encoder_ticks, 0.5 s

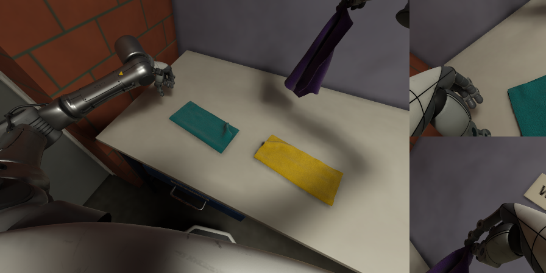R joints 68 70 -47 115 45 -62 58, 738 -252 1261, 46 8 -88, 87 15 47, 0, tips 20 56 130, 33 60 136, 5 49 131, -11 52 131. L joints 36 55 -35 111 45 -74 38, 667 298 946, -3 0 -100, -98 20 3, 45, tips 14 -20 134, 25 -81 135, 7 -81 135, -11 -81 131. Torso joints 747. Base. Head 12 55. Camera 126 15 1435, 56 12 -82, 21 -98 0
2823,2840,1509,3355,2560,1339,2709,0,20,56,130,33,60,136,5,49,131,-11,52,131,2455,2670,1653,3315,2565,1209,2481,45,14,-20,134,25,-81,135,7,-81,135,-11,-81,131,747,0,0,2048,2183,2675

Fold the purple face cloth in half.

2823,2840,1509,3355,2560,1339,2709,0,21,76,118,22,40,127,6,48,131,-11,52,131,2455,2670,1653,3315,2565,1209,2481,45,14,-21,134,25,-81,135,7,-81,135,-11,-81,131,747,0,0,2048,2182,2675
